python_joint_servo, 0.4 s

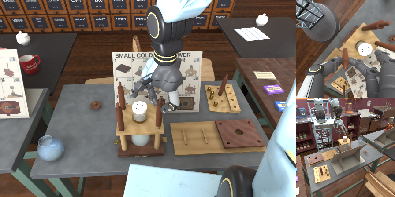R joints 8 8 36 141 -8 32 -14, 409 182 293, 2 2 -100, 65 76 3, 15, tips 0 -21 175, 30 94 176, 0 17 177, -30 95 176. Torso joints 542. Camera -33 167 765, 70 9 -71, 13 -99 1
arm.servo_j([0.132, 0.139, 0.635, 2.454, -0.134, 0.551, -0.252])
arm.gripper.move(0.015)
arm.move_thumb(0.000, -0.021, 0.175)
arm.move_index(0.030, 0.094, 0.176)
arm.move_middle(0.000, 0.017, 0.177)
arm.move_ring(-0.030, 0.095, 0.176)
torso.move(0.542)

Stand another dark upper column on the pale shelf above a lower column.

arm.servo_j([0.122, 0.157, 0.627, 2.459, -0.155, 0.533, -0.232])
arm.gripper.move(0.000)
arm.move_thumb(0.000, 0.000, 0.166)
arm.move_middle(0.000, -0.016, 0.160)
